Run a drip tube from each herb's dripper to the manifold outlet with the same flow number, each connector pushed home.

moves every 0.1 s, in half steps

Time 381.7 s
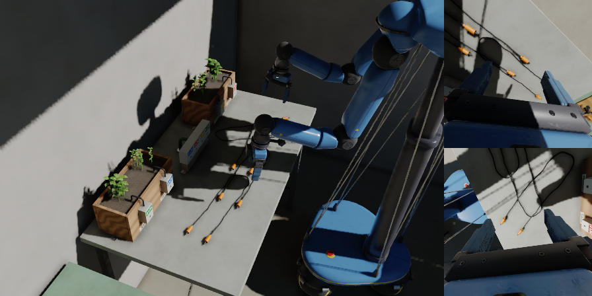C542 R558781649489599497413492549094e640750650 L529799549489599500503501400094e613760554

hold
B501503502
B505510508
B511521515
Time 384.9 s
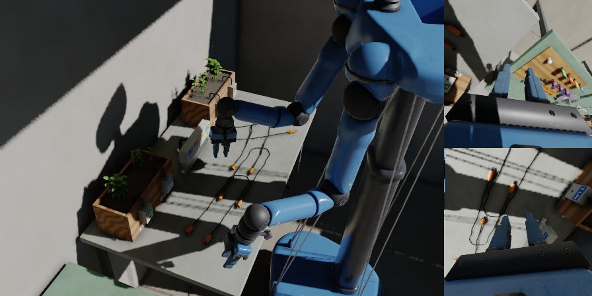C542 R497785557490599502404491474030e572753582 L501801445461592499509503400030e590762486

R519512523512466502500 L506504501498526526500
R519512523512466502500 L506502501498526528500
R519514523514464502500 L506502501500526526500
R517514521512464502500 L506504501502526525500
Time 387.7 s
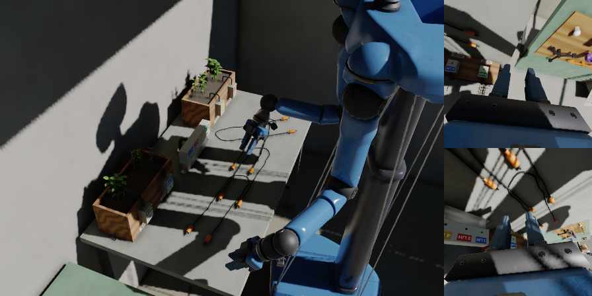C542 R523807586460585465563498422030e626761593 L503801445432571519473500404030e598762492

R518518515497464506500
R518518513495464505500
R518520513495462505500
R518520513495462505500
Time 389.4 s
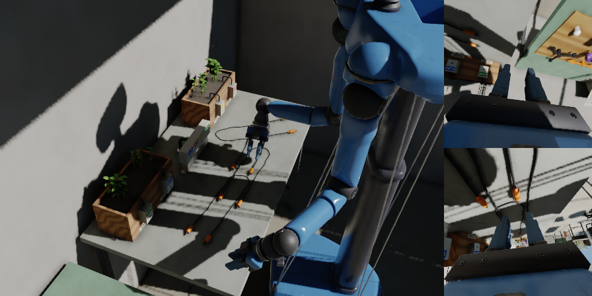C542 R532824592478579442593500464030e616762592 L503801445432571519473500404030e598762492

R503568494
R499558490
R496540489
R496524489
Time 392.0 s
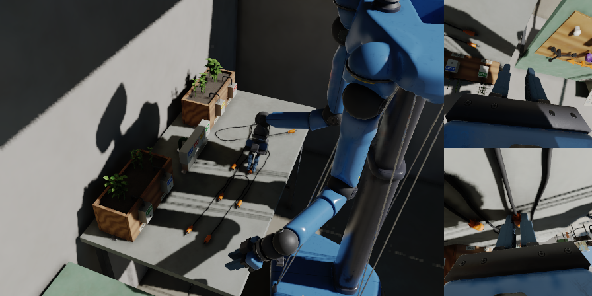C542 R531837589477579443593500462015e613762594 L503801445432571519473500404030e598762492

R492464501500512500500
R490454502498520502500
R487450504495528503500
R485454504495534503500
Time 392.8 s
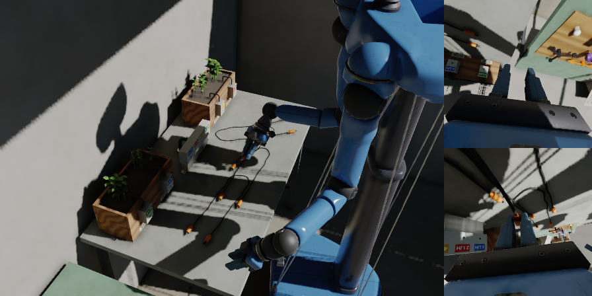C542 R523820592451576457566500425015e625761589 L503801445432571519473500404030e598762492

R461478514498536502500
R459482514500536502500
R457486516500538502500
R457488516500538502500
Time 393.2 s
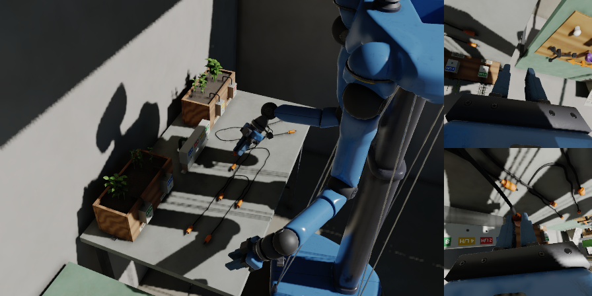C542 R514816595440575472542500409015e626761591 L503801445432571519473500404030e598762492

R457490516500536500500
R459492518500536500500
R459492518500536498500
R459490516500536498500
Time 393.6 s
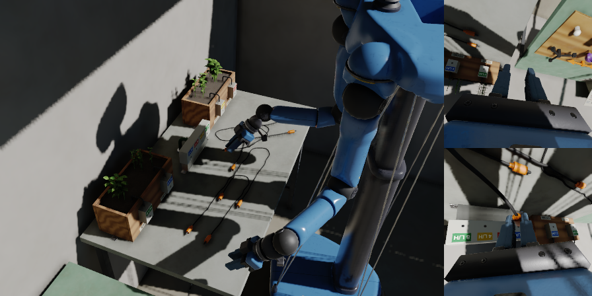C542 R504814599435575489516500401015e622761593 L503801445432571519473500404030e598762492

R459490516500536498500
R461490516500536498500
R461494516501538496500
R461498516499538496500
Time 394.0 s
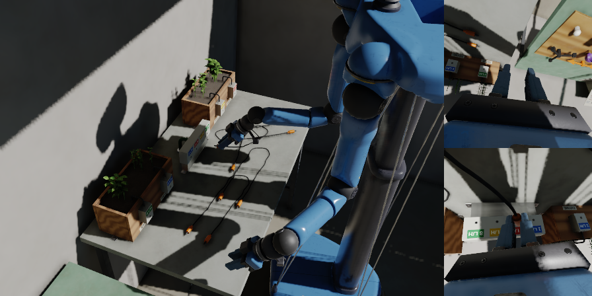C542 R495812603436577508488500401015e614762595 L503801445432571519473500404030e598762492

R461504514499536496500
R463508515499534496500
R466510513498528498500
R468510511500522498500
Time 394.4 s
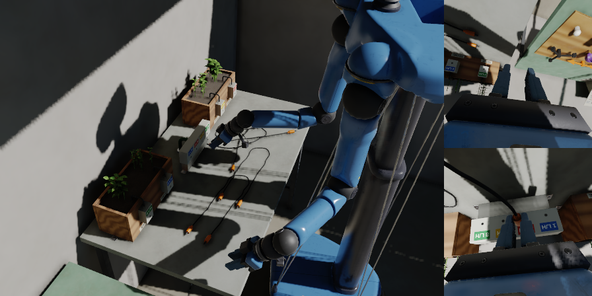C542 R487815606442578522465500406015e602762595 L503801445432571519473500404030e598762492

R475508506500512498500
R483506504500506500500
R493504503
hold
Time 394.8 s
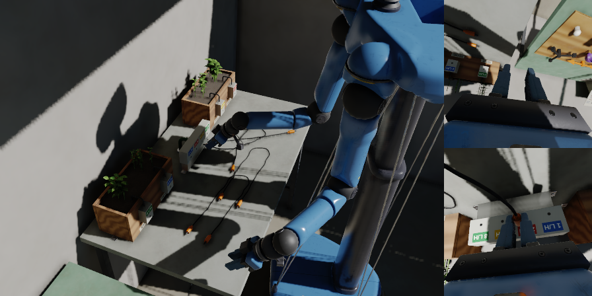C542 R484816607443579525461500408015e597761595 L503801445432571519473500404030e598762492

hold
hold
hold
R501506510
R503512523
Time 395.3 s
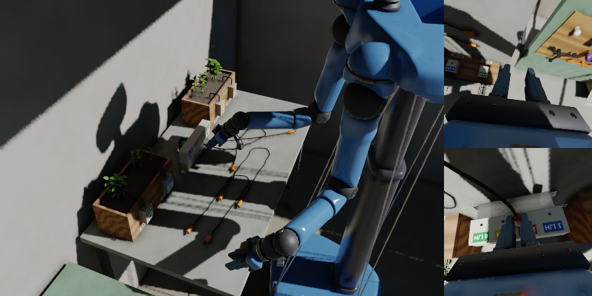C542 R484816607443579525461501408015e597761595 L503801445432571519473500404030e598762492

R505518537498500500500
R505522545
R501522545
R497516536
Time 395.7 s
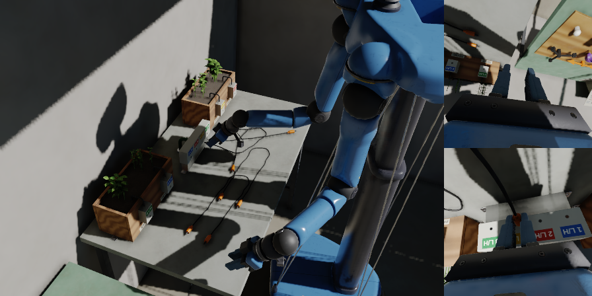C542 R485821616443579524461500408015e597761597 L503801445432571519473500404030e598762492

R491508523
R484502514
R481498507
R481498507502500500500
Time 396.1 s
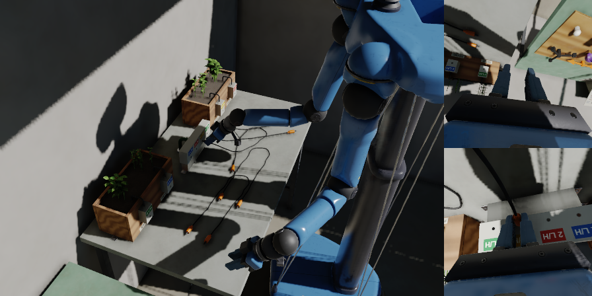C542 R481822620443579524461500408015e593761597 L503801445432571519473500404030e598762492

R485496508502500502500
R485496508
hold
hold
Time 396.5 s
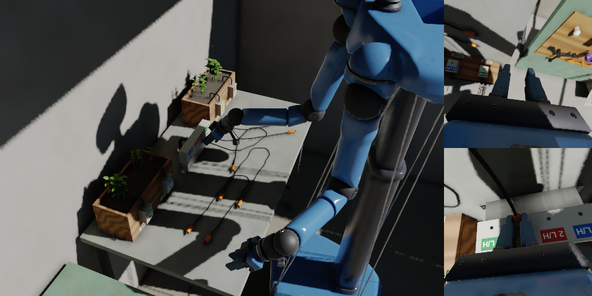C542 R480822621444579524461500408015e591760598 L503801445432571519473500404030e598762492

hold
R480496509503500505500
R472494512503500507500
R468492513
R465492515503502509500
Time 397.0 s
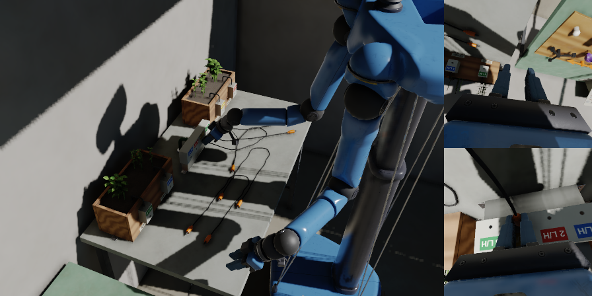C542 R479822621444579524461500408015e589760598 L504801445432571519473500404030e598762492

hold
R468490513
hold
hold
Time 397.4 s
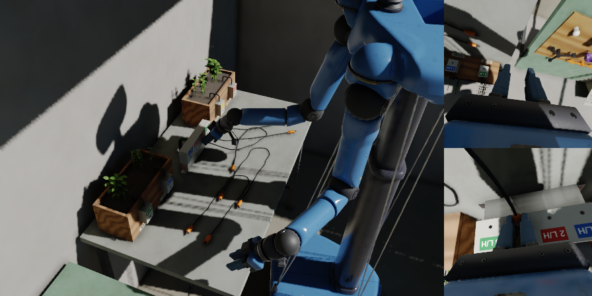C542 R479822621444579524461500408015e589760598 L504801445432571519473500404030e598762492

R465490515
R463490517
hold
R465492515503500509500
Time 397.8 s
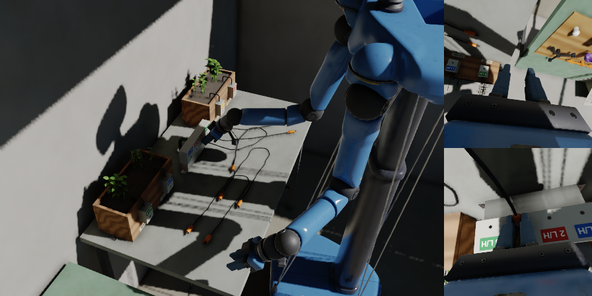C542 R479822621444579524461500408015e589760598 L504801445432571519473500404030e598762492

R483496508501500504500
R502498500500500502500
R504500499500500500500
R504500499
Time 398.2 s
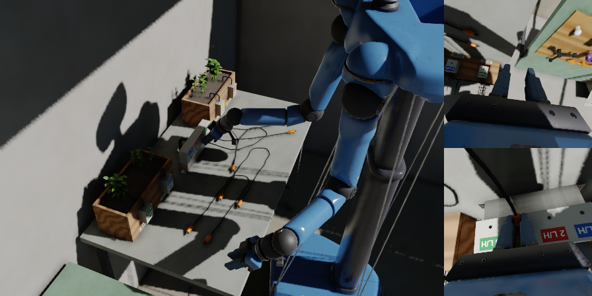C542 R479822621444579524461500408015e591760598 L502801446432571519473500404030e598762492

hold
hold
R504500499500500500516
hold
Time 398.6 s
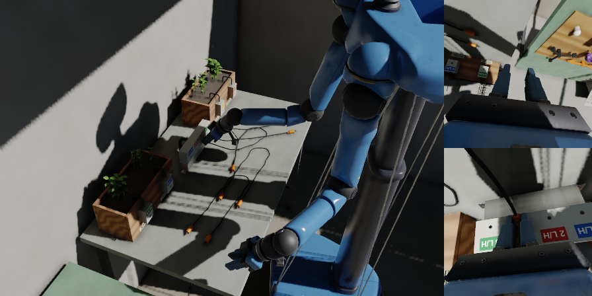C542 R479822621443579524461500408015e590760598 L503801445432571519473500404030e598762492

hold
hold
R502498498
hold
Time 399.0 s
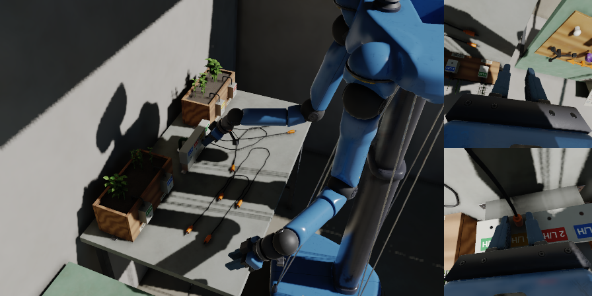C542 R480822621443579524461500408031e591760598 L503801445432571519473500404030e598762492

hold
hold
hold
R509490497500500500492
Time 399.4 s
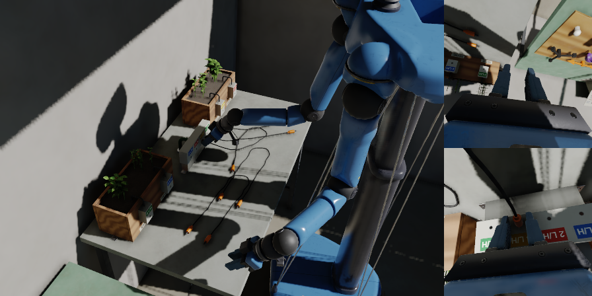C542 R479822621443579524461500408031e591760598 L503801445432571519473500404030e598762492

R517480492
R526474488500494500500
R533468483500486500500
R531474482500478502500
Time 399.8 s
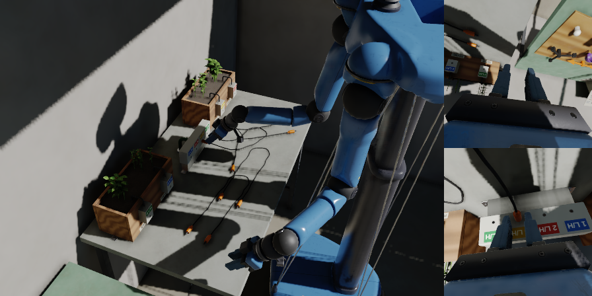C542 R485817618442579521466500406023e598762597 L503801445432571519473500404030e598762492

R525484483500470502500
R520492485500466500500
R518496485500464502500
R516500484500464502500
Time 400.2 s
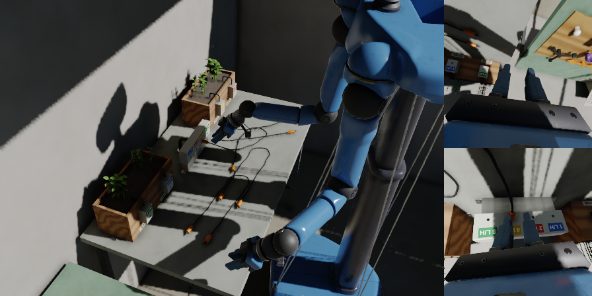C542 R490814615438578506490500400023e605762596 L503801445432571519473500404030e598762492

R516500484500464502500
R517502482500464502500
R516502484500464502500
R516502484500464502500
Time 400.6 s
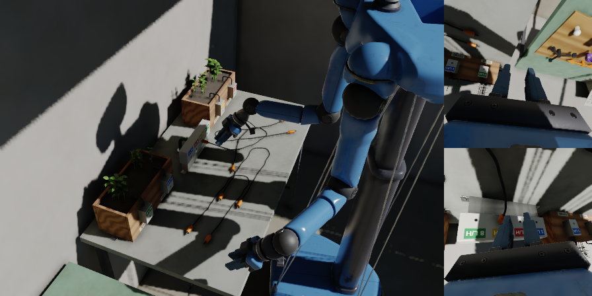C542 R494815611438577488518500402023e607762596 L503801445432571519473500404030e598762492

R516504484500464502500
R518504485500464502500
R518502485500464502500
R519504483500464500500
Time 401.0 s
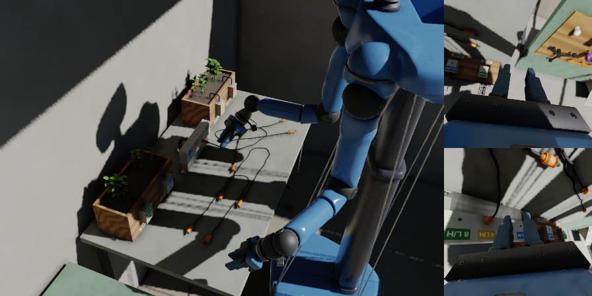C542 R498815607442576471544500410023e606762596 L503801445432571519473500404030e598762492

R519504483500464500500
R520504485500464500500
R520504487500464500500
R520504485500464498500
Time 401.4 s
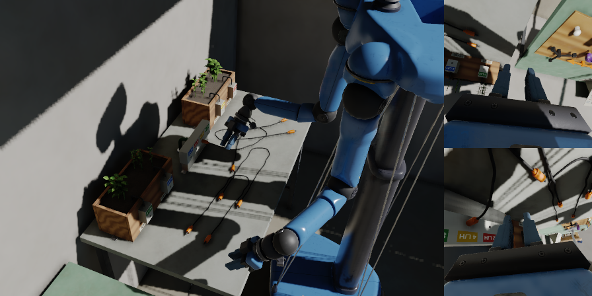C542 R502816604452576456567500426023e603762598 L503801445432571519473500404030e598762492

R520504485500464498500
R522506485500464498500
R522504487500464498500
R522504487502464500500
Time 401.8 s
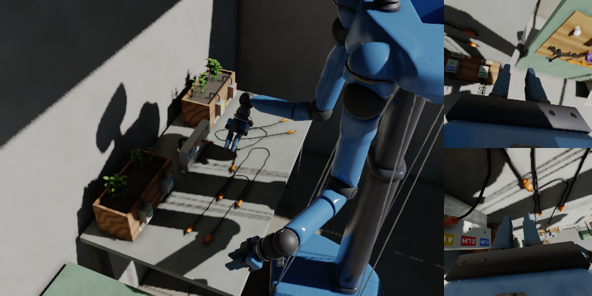C542 R507818601467577445585499448023e599762600 L503801445432571519473500404030e598762492

R520504487502464500500
R522504489502466498500
R520502491502470498500
R515502492500476498500
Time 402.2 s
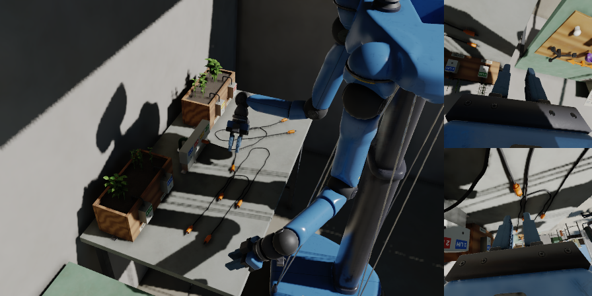C542 R511818598482578440596500471023e595761602 L503801445432571519473500404030e598762492

R509502495500484500500
R504500499
hold
hold
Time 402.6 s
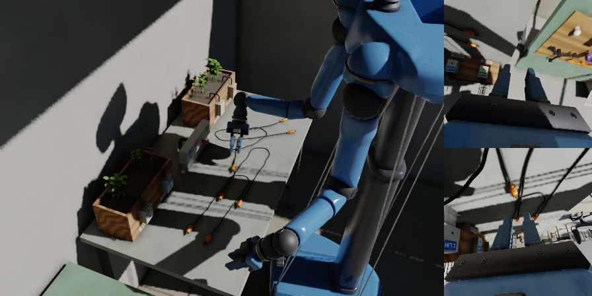C542 R513819597486578439598500478023e593761602 L503801445432571519473500404030e598762492

hold
R498518500500496500500
R494540499500492500500
R492560497500488498500
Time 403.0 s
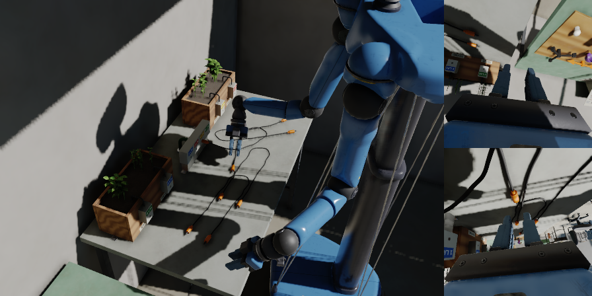C542 R512825597489578438598500482023e591760603 L503801445432571519473500404030e598762492

R495570495500488500500
R498562490500492500500
R498548486
R498530488
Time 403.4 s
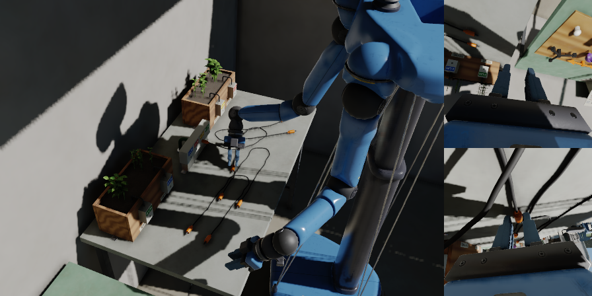C542 R511838595493578437599499488023e583758605 L503801445432571519473500404030e598762492

R501514492
R501504496
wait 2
R500500500500500500478
hold
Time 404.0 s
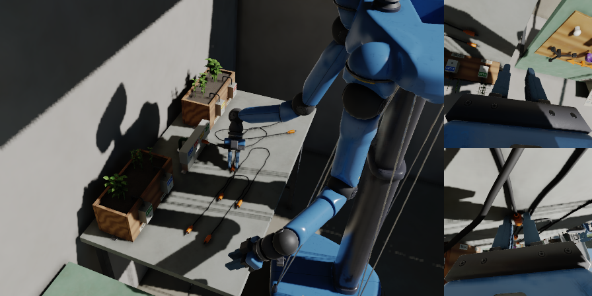C542 R511839594493578438599499488023e583758605 L503801445432571519473500404030e598762492

hold
hold
hold
hold
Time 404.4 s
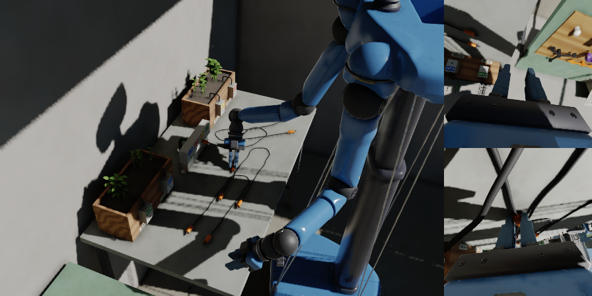C542 R511839594493578438599500488014e583758605 L503801445432571519473500404030e598762492

hold
hold
R500488502
R499476504500504500500
R499462508498512500500
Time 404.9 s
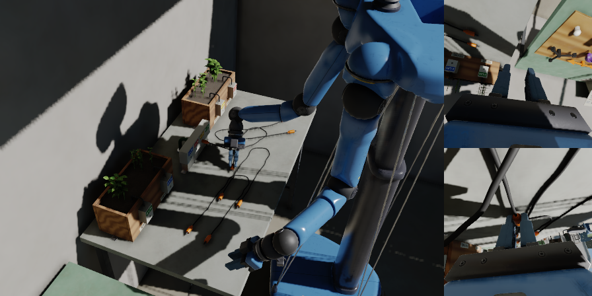C542 R511836594492578438599500486014e584758605 L503801445432571519473500404030e598762492

R499450510498520502500
R498446512498528502500
R498450516496534501500
R497456522496536501500
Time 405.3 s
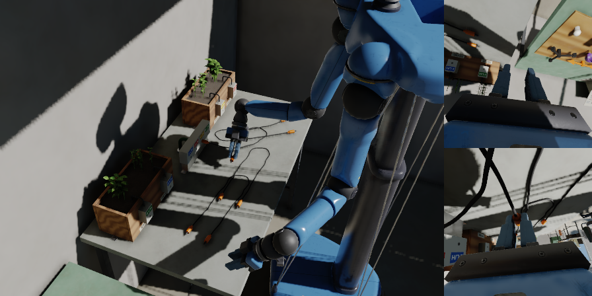C542 R511825597478577439594500466014e594761602 L503801445432571519473500404030e598762492

R498462528496536501500
R499470536496536501500
R500476542498536502500
R499482548498536502500
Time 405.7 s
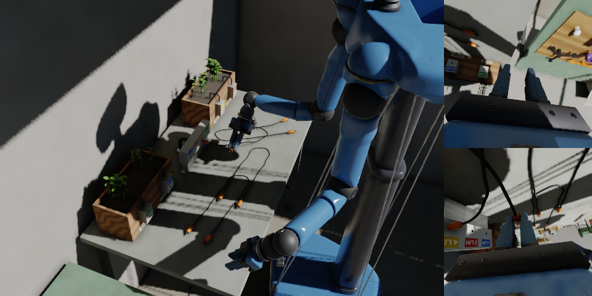C542 R510818605461575446581500441014e602762599 L503801445432571519473500404030e598762492

R501488551498534502500
R503492551500536502500
R502492553500536502500
R502492553500536500500
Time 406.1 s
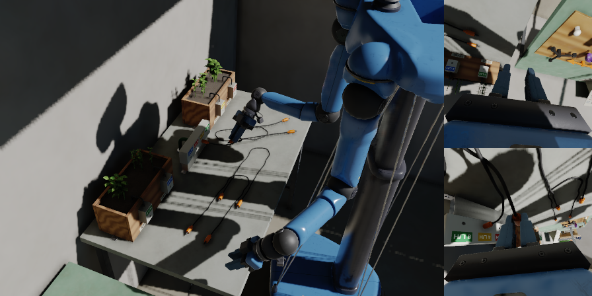C542 R511816617447573458562500422014e607762597 L503801445432571519473500404030e598762492

R502492553500536500500
R504494553500536500500
R504494553502536500500
R504492555502536498500
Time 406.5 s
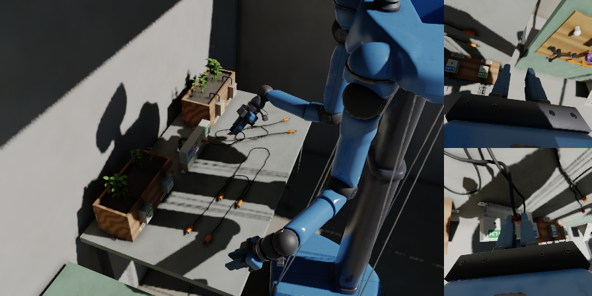C542 R511814629437573474538500407014e610762594 L503801445432571519473500404030e598762492

R506492555500536498500
R506494553500536498500
R506494553502536498500
R504492555503536496500
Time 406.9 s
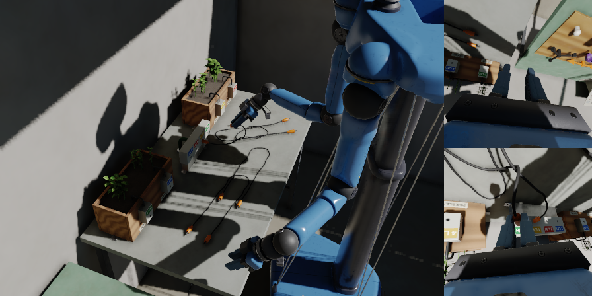C542 R512813641434574493511500401014e612762593 L503801445432571519473500404030e598762492

R504494555501536496500
R502498555501536496500
R498502554501536496500
R492506551501534496500
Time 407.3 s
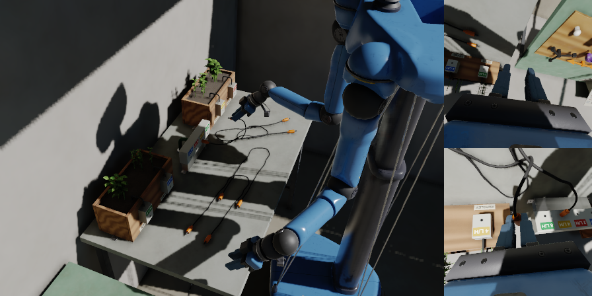C542 R513812653436576511483500401014e610762594 L503801445432571519473500404030e598762492

R489510549499532496500
R485512544498528498500
R486512536500520498500
R488508527500512498500
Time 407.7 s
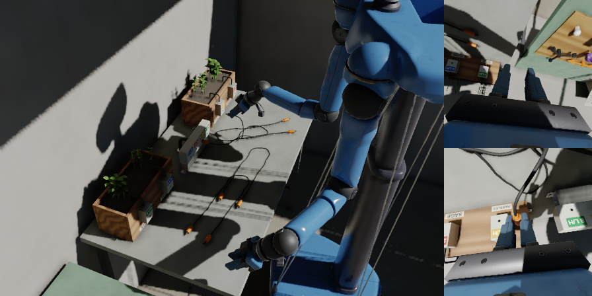C542 R510815663442578523463500407014e605762598 L503801445432571519473500404030e598762492

R492506515
R497502508
hold
hold
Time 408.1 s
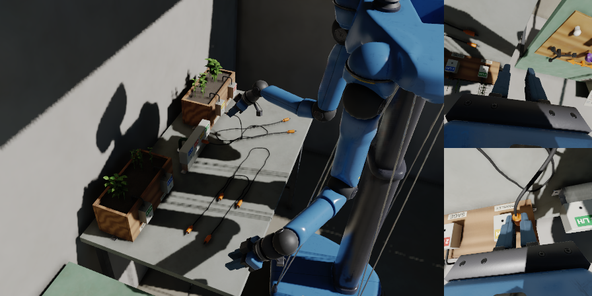C542 R509815665442578524461500408014e604762600 L503801445432571519473500404030e598762492

hold
R502506510
R503514523
R503520537
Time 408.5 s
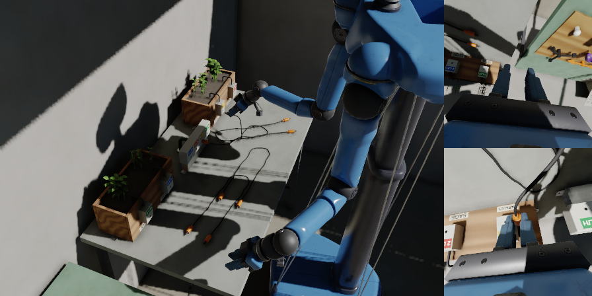C542 R509818669442578524461500408014e603762601 L503801445432571519473500404030e598762492

R505524545
R502522543502500500500
R496516538
R490508525
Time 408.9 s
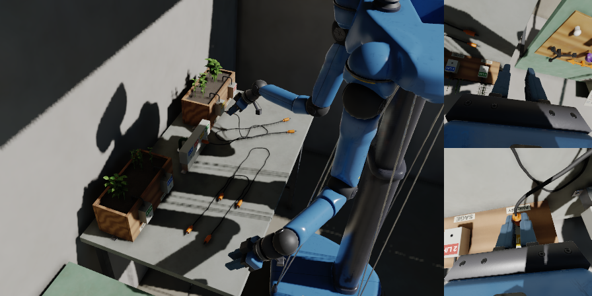C542 R509822678442578525461500408014e598761606 L503801445432571519473500404030e598762492

R484500512
R481498507500500502500
R483498506
R485496506502500502500
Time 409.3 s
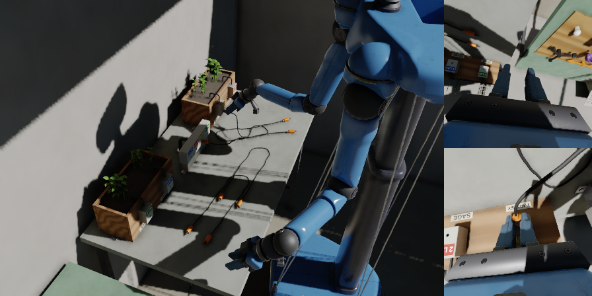C542 R506822679442578524461500408014e595760609 L503801445432571519473500404030e598762492

R480496509
hold
hold
hold
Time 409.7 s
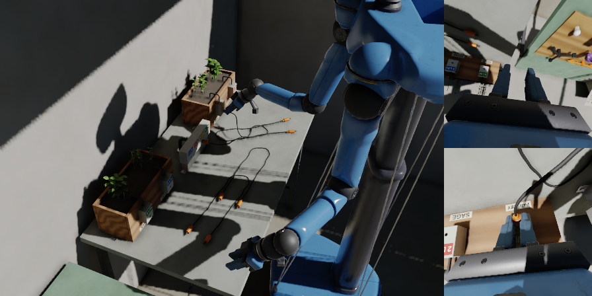C542 R505822679442578524461500408014e595760610 L503801445432571519473500404030e598762492

hold
R478496509
R470494512503500507500
R465492515503500508500
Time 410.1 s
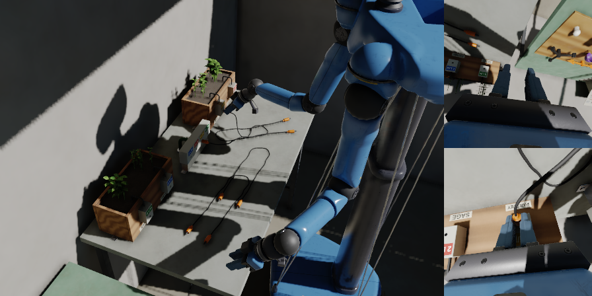C542 R505822679442578525461500408014e594760610 L504801445432571519473500404030e598762492

R461490518505500509500
R461490519
hold
R463492517504500511500
